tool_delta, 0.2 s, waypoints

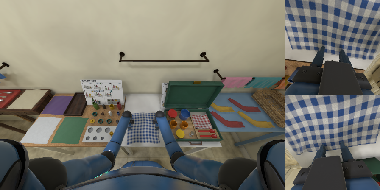R 137 906 338, 0 100 0, 1 0 100, 50. L -122 907 339, 0 100 0, -1 0 -100, 50. Base. Head 0 50. Camera 932, 0 78 62, 100 0 0

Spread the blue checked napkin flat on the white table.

R499499508499500499500 L500502509 B500500500 E499500
